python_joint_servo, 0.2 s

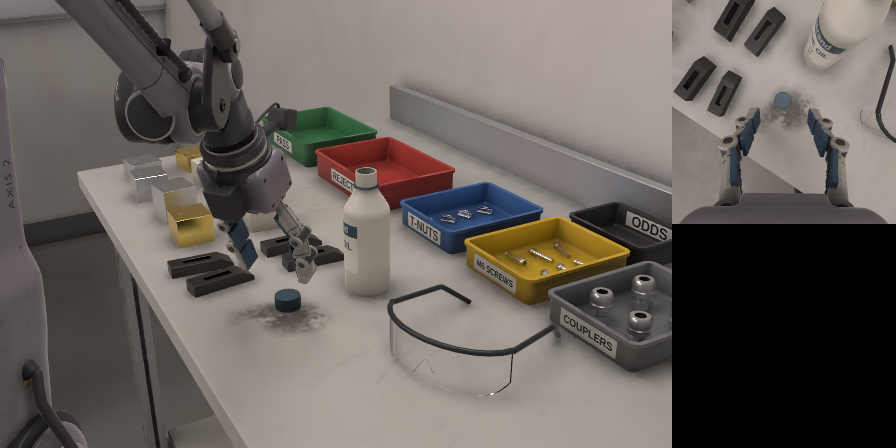R joints -8 10 128 -7 69 -160, 464 38 70, 36 -6 -93, -18 -98 -1, 64. Camera -250 -283 443, 87 30 -39, 32 -95 -3
arm.servo_j([-0.136, 0.174, 2.232, -0.116, 1.212, -2.799])
arm.gripper.move(0.064)

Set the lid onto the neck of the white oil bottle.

arm.servo_j([-0.134, 0.218, 2.282, -0.115, 1.212, -2.801])
